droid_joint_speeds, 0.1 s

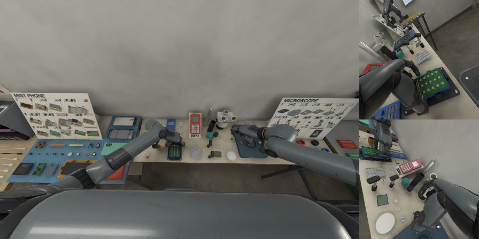R joints -7 90 -38 123 51 -17 15, 417 -326 139, -1 1 -100, 83 56 0, 24, tips 17 19 107, 26 74 109, 6 44 75, -13 40 67. L joints 12 30 -46 99 56 -60 -42, 412 36 33, -9 0 -100, -13 99 1, 33, tips 17 -13 113, 27 -81 114, 6 -44 68, -13 -41 60. Torso joints 774. Base. Camera 121 1 757, 56 1 -83, 2 -100 0

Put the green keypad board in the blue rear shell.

[0.00, 0.00, 0.00, 0.00, 0.00, 0.00, 0.00, 0.75, 0.000, 0.000, 0.000, 0.000, 0.000, 0.000, 0.000, 0.000, 0.000, 0.000, 0.000, 0.000, 0.00, 0.04, 0.02, 0.11, -0.01, -0.06, 0.07, 0.63, 0.000, 0.000, 0.000, 0.000, 0.000, 0.000, 0.000, 0.000, 0.000, 0.001, 0.006, 0.011, 0.000, 0.000, 0.000, 0.00]
